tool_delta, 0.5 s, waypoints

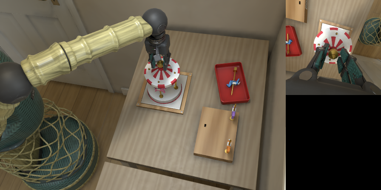R -71 956 700, -1 100 2, -95 -2 31, 37. Camera 1177, -13 86 50, 99 15 0

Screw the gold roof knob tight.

R501500499499500445500
